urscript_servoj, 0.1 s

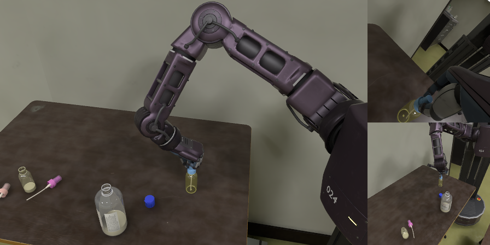R joints -52 138 10 103 -40 73 29, 326 -310 103, -6 -7 -100, -97 25 4, 3, tips 12 28 104, 13 50 106, 5 37 53, -8 35 48, -18 34 43. Torso joints 591. Camera 495 290 731, -19 -77 -61, -97 24 0
servoj([-0.9069, 2.4020, 0.1793, 1.8026, -0.6959, 1.2795, 0.5105])
rq_move(246)
set_thumb([0.012, 0.028, 0.104])
set_index([0.013, 0.050, 0.106])
set_middle([0.005, 0.037, 0.053])
set_ring([-0.008, 0.035, 0.048])
set_little([-0.018, 0.034, 0.043])
set_torso([0.591])

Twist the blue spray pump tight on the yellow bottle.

servoj([-0.9055, 2.3207, 0.1208, 1.7278, -0.5013, 1.2152, 0.7478])
rq_move(255)
set_thumb([0.013, 0.042, 0.100])
set_index([0.015, 0.037, 0.101])
set_middle([0.005, 0.038, 0.052])
set_ring([-0.009, 0.035, 0.048])
set_little([-0.017, 0.034, 0.044])
set_torso([0.590])
